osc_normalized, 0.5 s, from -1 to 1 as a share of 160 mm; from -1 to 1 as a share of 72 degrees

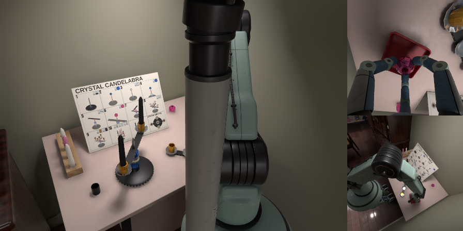R 298 -356 60, 0 0 -100, 53 85 0, 36, tips 0 -27 146, 23 13 146, -22 13 146. Base. Camera -165 403 769, 54 -59 -59, -70 -71 7

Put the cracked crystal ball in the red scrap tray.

[0.007, -0.056, -0.030, 0.000, 0.002, -0.010, 0.69, 0.000, 0.000, 0.000, 0.000, 0.000, 0.000, 0.000, 0.000, 0.000, 0.000, 0.000, 0.000]
